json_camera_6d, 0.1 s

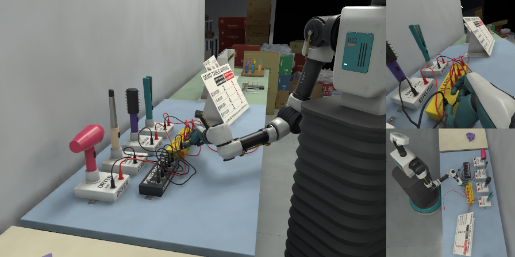R -35 59 1345, -75 50 43, 21 -44 88, 11, tips 17 28 106, 17 65 107, 6 43 74, -10 41 64, -21 39 59. Base. Camera 1379, 0 -94 -34
{"arm": {"position": [-0.035, 0.059, 1.345], "rotation": [-0.625, -0.748, -0.223, 0.209, -0.436, 0.875], "gripper": 0.011, "thumb": [0.017, 0.028, 0.106], "index": [0.017, 0.065, 0.107], "middle": [0.006, 0.043, 0.074], "ring": [-0.010, 0.041, 0.064], "little": [-0.021, 0.039, 0.059]}, "base": [0.000, 0.000, 0.000]}

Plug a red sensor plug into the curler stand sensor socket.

{"arm": {"position": [-0.020, 0.032, 1.331], "rotation": [-0.700, -0.660, -0.274, 0.127, -0.493, 0.861], "gripper": 0.010, "thumb": [0.018, 0.029, 0.106], "index": [0.017, 0.065, 0.107], "middle": [0.006, 0.043, 0.074], "ring": [-0.010, 0.041, 0.066], "little": [-0.021, 0.039, 0.059]}, "base": [0.000, 0.000, 0.000]}
